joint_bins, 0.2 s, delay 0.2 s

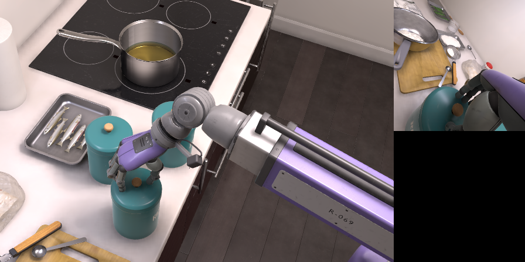R joints 55 95 47 27 -69 -49, 462 -434 159, 0 0 -100, 98 -18 0, 44, tips 14 18 121, 21 78 123, 4 77 123, -12 79 120, -27 80 107. Torso joints 667. Camera 677 123 1059, -34 -55 -77, -90 42 10

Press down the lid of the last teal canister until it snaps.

128 139 128 126 118 133 186 128 122 128 128 134 128 128 134 128 128 134 128 127 133 127 128
